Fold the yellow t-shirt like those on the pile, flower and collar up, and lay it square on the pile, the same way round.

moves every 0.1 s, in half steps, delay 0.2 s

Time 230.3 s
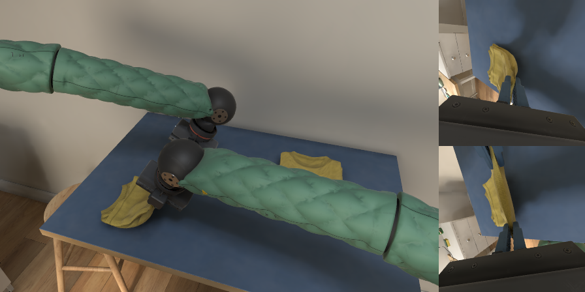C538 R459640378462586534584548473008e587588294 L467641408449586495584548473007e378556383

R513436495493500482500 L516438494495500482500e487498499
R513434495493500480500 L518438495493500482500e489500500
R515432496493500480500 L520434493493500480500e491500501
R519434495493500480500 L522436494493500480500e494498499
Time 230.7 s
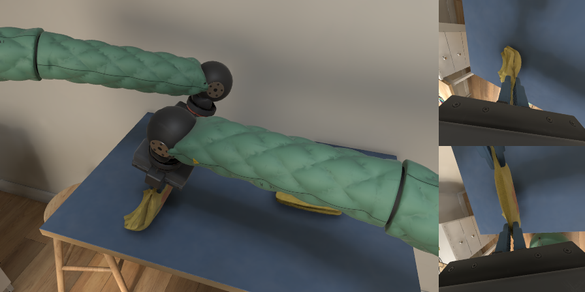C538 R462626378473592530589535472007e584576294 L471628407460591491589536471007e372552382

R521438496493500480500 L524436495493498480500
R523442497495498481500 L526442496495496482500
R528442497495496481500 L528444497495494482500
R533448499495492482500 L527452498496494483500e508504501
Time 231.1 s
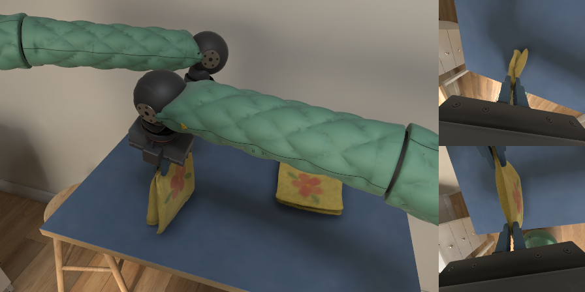C538 R466613377486596526593521471007e580564294 L476615407474596486593521471007e369550381

R536454498496490485500 L526454500496492483500e511500500
R533462499497492488500 L523462501497490488500
R531470498498492490500 L521468502496490489500
R526476500498494490500 L518476503498494490500
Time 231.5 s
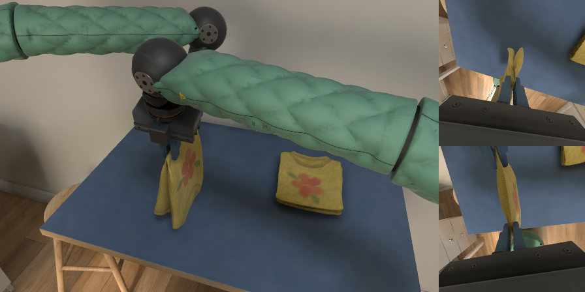C538 R473604377496597523596510476007e578557292 L481606407486597483596510475007e368548380

R522480501499496493500 L514480502499496493500
R511486500500498496500 L507488499500498496500
hold
hold
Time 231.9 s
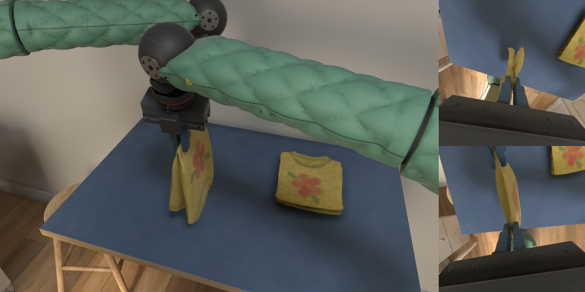C538 R478599378500598521598504479007e578554290 L485602408492598480598504479007e368548380

hold
hold
hold
hold
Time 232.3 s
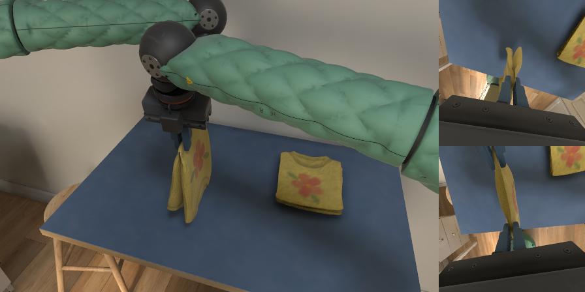C538 R479599378501598521598504479007e578554290 L485602408492598481598504479007e368548380

hold
hold
hold
hold
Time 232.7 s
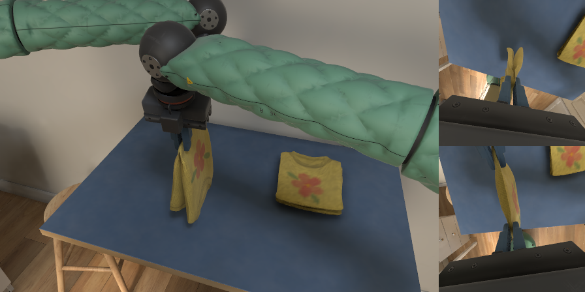C538 R479599378501598521598504479007e578554290 L485602408492598481598504479007e368548380

hold
hold
R507496499501496498500 L504496500501494498500
R518494499502490496500 L509494499499490497500
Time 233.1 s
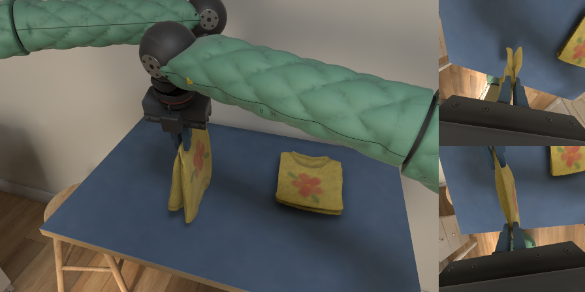C538 R479599378501598521598504479007e578554290 L485602408492598481598504479007e368548380

R528492501500488496500 L513492501500488496500
R532492503500488496500 L516492503500488496500
R536490502500486496500 L518490503502486496500e523504501
R541490505500482496500 L520490504502482494500e523502501
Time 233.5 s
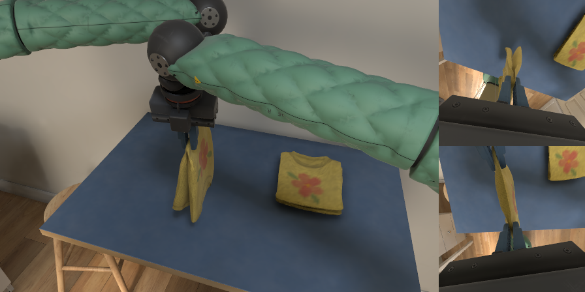C538 R483599378501598521599502486007e580554289 L487601408495598480599502486007e369549380

R545490506500480496500 L522488505501480494500e523506503
R549490508502478494500 L523490508501478494500e524510504
R554488510503478493500 L527490509501478494500e526512505
R556488511501476492500 L528488510501476492500e526510505
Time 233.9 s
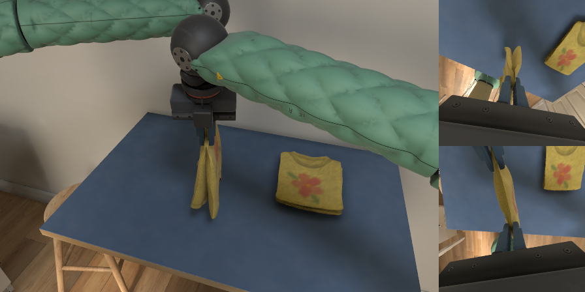C538 R492597380501598521600499499007e584557285 L492599410501598480600499498007e371547380

R559488515501472492500 L531488513501472492500e527508503
R561490520501470492500 L532490516502470490500e527508503
R562490522501472492500 L534490517502470490500e529510504
R560492524499472491500 L532490516501470492500e532510503
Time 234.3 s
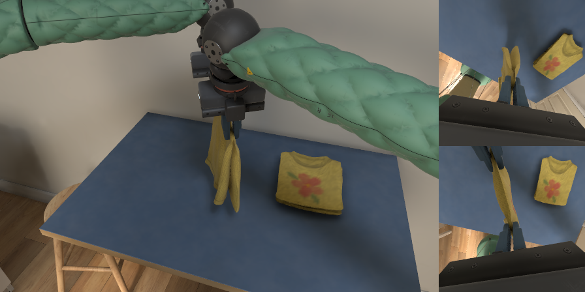C538 R504595383502597523598494517007e588559280 L498598413509598482598494517007e373547379

R558492527501472492500 L531492518501472492500e533510503
R556494531503472493500 L532492522502472490500e533510503
R555494535505474493500 L531494524503474493500
R551494537505476493500 L530494526505476493500
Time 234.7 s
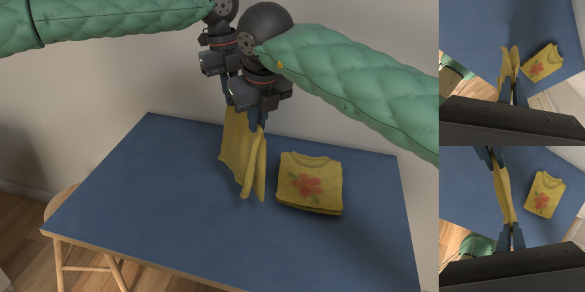C538 R518594389503597524592488537007e591562277 L506597417518597485592488537007e377546379

R550494541505478493500e499516513 L532494527505478493500
R550494546505478493500e495512515 L530494531505478493500
R548494545505478493500 L529496530504478495500
R547494547504478495500 L530496532505476493500
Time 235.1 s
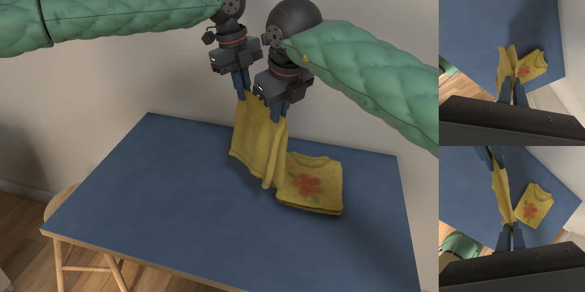C538 R529594397502596527584483551007e593565276 L513596423524597492584483551007e381546378

R548494549504478495500 L530494532507476494500e548510499
R550496552505476493500 L531494535507476494500e552508496
R550496552507476494500 L531494533505478493500e556510496
R550496552507478494500 L531496535505478493500e555518498
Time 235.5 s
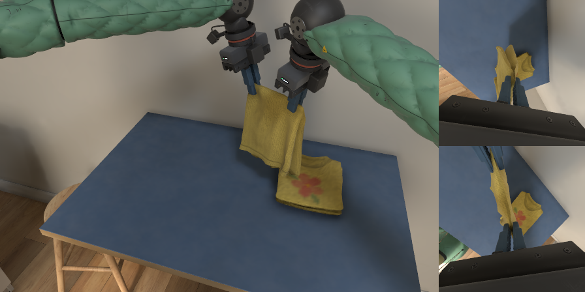C538 R540594407501595530574479564007e592567278 L520596430528596499574479564007e387546377

R546494550505478493500 L531496533504478495500
R545494552505478493500 L531496533505476493500
R547494553507478494500 L531494533505476493500
R550496552507478494500 L533494534507476494500
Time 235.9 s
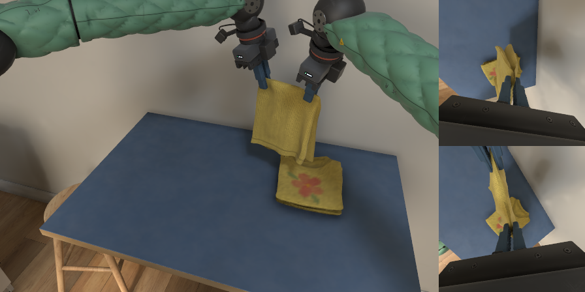C538 R551593418499594533562474574007e591569282 L527596438531595507562474574007e395545376

R550494550507478494500 L537496531507478494500e571520491
R549496547507478494500 L537498529507478494500
R551498548507480494500 L537496529509480495500
R554500552509480495500 L541500531509480495500
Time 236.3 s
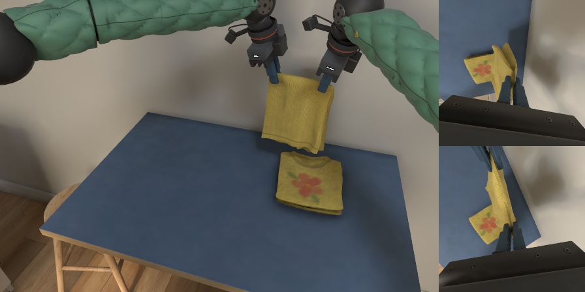C538 R562593430497593537549469582007e588572287 L535595445533593515549469582007e404546374

R552500551511482496500 L544502530509482495500
R551502548511484496500 L543504527511482496500
R546504544509484495500 L540504524510482498500
R540506539508484497500 L534506521508482497500e587544479
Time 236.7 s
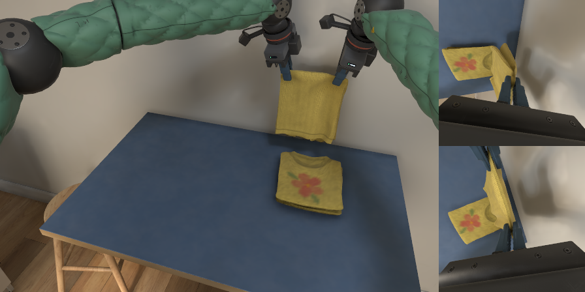C538 R573594440494591541536463586007e584574293 L545596451533591525536464586007e415549371

R531504533508486497500 L529506519508486497500
R525506528508488497500 L523504517509488495500
R521510522508490497500 L517510516508490497500
R514516517506494496500 L511514516507494499500
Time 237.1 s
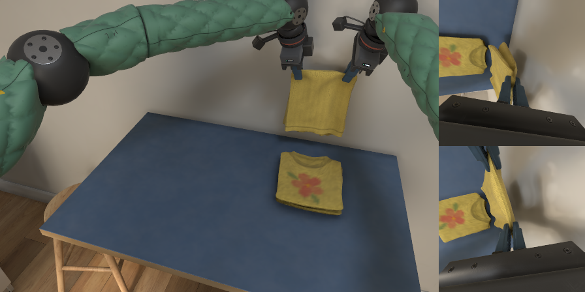C538 R581596448491589545527459587007e580577299 L552598456531589532527459587007e427552367

R510520513 L510522511505496498500
R507522509505500498500 L507526509503498497500
R506522507 L503524508503500499500
R505520504503500499500 L502518505504500500500
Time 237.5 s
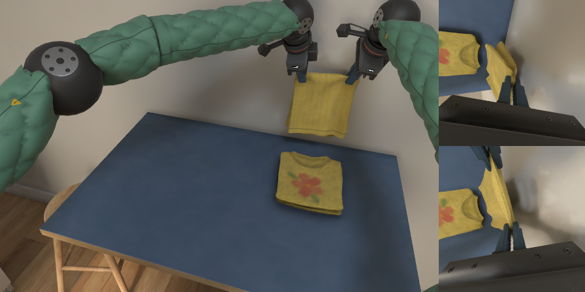C538 R585601453491587548522455587007e578580302 L556603460531587538522455586007e432556367

R499510502 L500510500
L496502498
hold
hold
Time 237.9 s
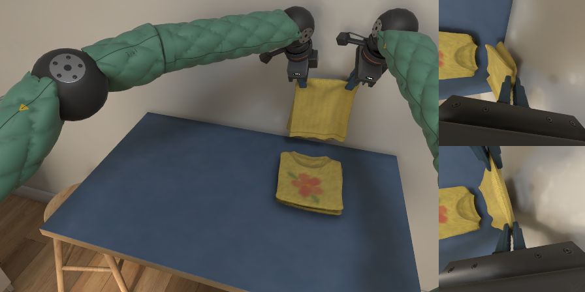C538 R587605454491587549522453586007e579583302 L557607461531587539522453585007e433559367

hold
hold
hold
R494494498
hold
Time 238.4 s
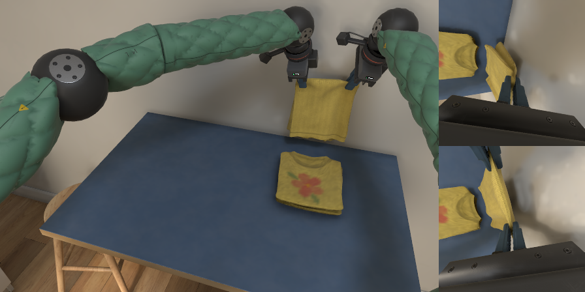C538 R587605454491587549522453586007e579583302 L557607461531586539522453585007e433559367

hold
hold
hold
hold
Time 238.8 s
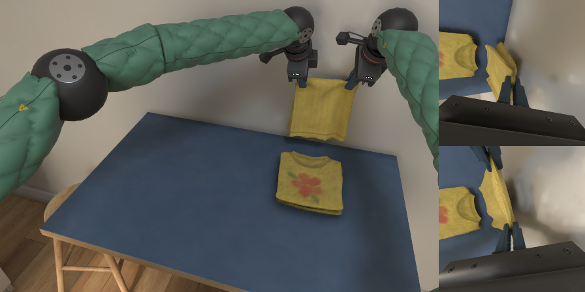C538 R586605454491587549522453586007e579583302 L557607461531586539522453585007e433559367

hold
hold
hold
hold
R496504494 L493504495
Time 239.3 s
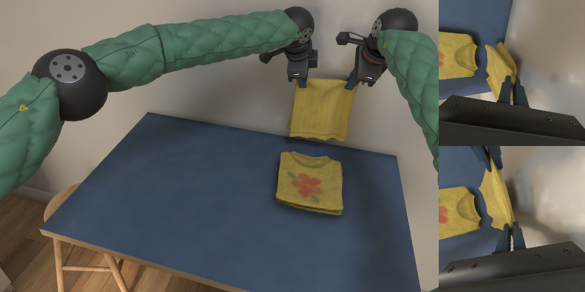C538 R586605454491587549522453586007e579583302 L557607461531586539522453585007e433559367

R495512491 L492512492
R494522489503500499500 L492522488503500499500e516526503
R491526485 L494526484e513522501
R492528479503500499500 L492526479503500499500
R488524473e513524490 L490524474
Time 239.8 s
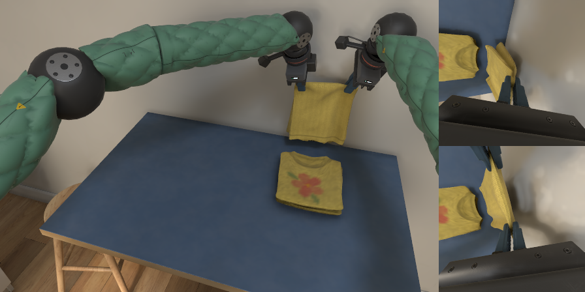C538 R586608453491586550522453585007e581584300 L556610460531586540522453585007e431558368

R486520468503498499500e517518486 L485520470503500499500
R485516463 L483516464
R485512459502500501500 L483514458503500499500
R484512456502500501500 L486512457
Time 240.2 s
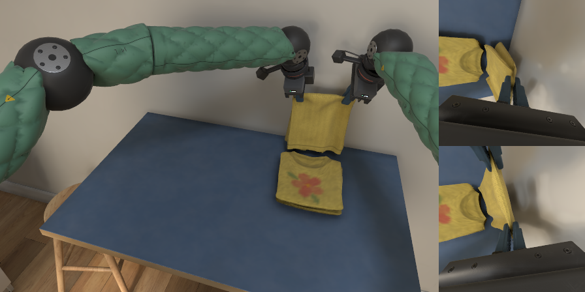C538 R584614448492586551521451585007e587587293 L555616455532585541522451584007e426554369

R487512455503500499500 L486512457503500499500
R486512457503498499500 L485512459
R485512459503498499500 L484512461503500499500e491516511
R487512460503500499500 L487512460503498499500e493518510
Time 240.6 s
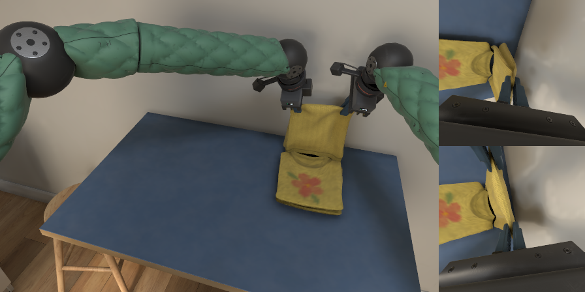C538 R582617439492585553522450584007e594589284 L552620447532585543522450584007e421549369

R488512462503500499500 L490512463503498499500e500514504
R488508467 L490508467503500499500e506508501
R492506473502498501500 L491504475e508510501
R493504482 L493502482501500498500e510514502
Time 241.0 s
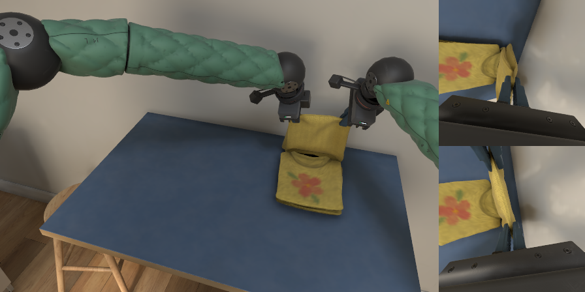C538 R579620431493584554521448583007e599591276 L550623439532584545521448583007e416546369

R496500489 L494500489
R495498496
hold
hold
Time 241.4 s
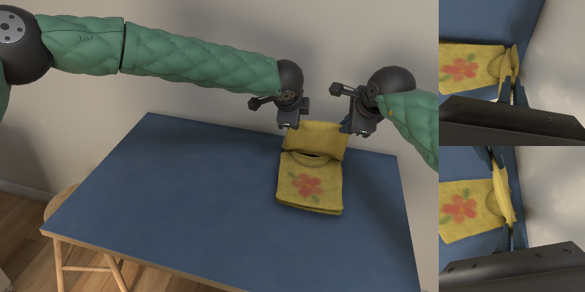C538 R579622427492583555521447582007e601593272 L549624435533583545521447582007e415544369

hold
hold
hold
L496494498
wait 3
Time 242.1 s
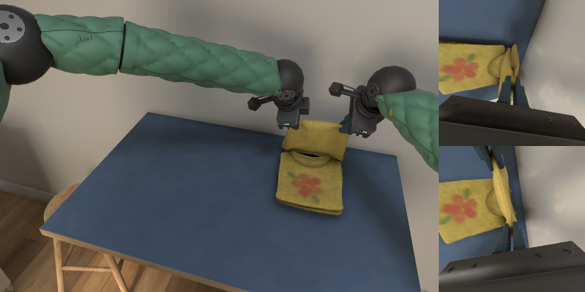C538 R579622427492583555521448583007e601592272 L549624435533583545521447582007e415543369

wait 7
R495496491503500499500 L495498491
R495498482 L492498483503500499500
R491502475 L491500476
R489502471503500499500 L491502470503500499500e504518511
R488506467 L490508467503500499500e497526516
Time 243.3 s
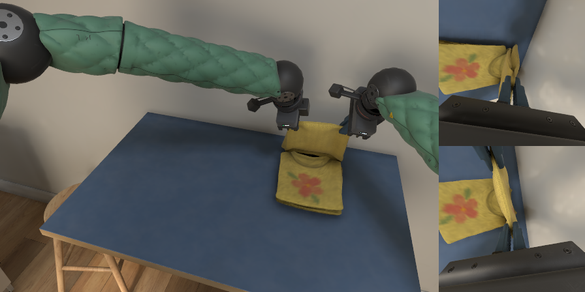C538 R578622425492583556521447582007e602593270 L549624434533583545521447582007e414542368

R488510462503500499500 L488512462503500499500e499522513
R489514460503500499500 L486512461503500499500
R488516458504500500500 L487512460504500500500
R488518458504498500500e513514471 L489518460505498498500
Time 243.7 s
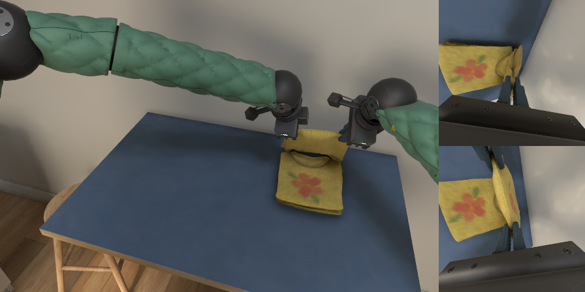C538 R576625419493582557521445581007e605594264 L547626427533582547521445581007e411542369

R489522460505498498500 L488524462
R488526462 L487526464503500497500e506522511
R485532465503500499500 L488528467504500500500e499538522
R488534467504500500500 L488532467504500500500
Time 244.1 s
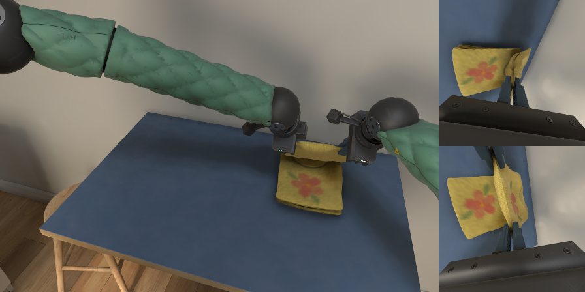C538 R575629410493580560520442579007e609596255 L545631419534580549520443579007e410538367

R489532465504500500500 L490532467505500498500
R491530466505500498500 L490528467505500498500
R488532467 L491530466
R489534469504500500500 L490532467503500499500
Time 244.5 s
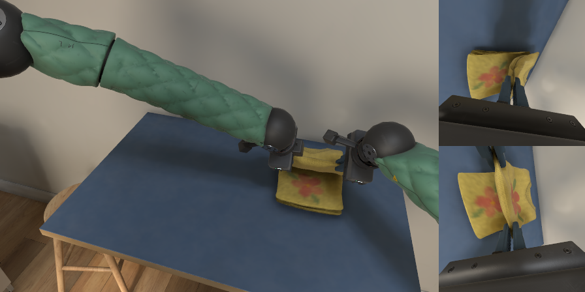C538 R573636403494578562520440578007e611599248 L543638413534578552520440577007e409541369

R491534470504500500500 L489534471505500498500
R490532472 L490530474e514532513
R490530472503498499500 L491528475503500499500e505550524
R490526478 L492524479503500499500e506546522
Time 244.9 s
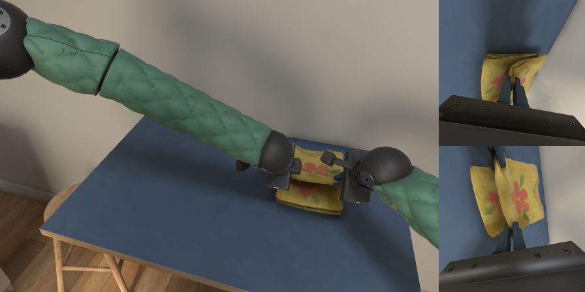C538 R571644397495576564520438576007e613603241 L542645406535577554520438576007e410542369

R493524482503500499500 L493522482
R494518484 L494514484503500499500
R496514485 L495512487
R495504491501500498500 L497504492
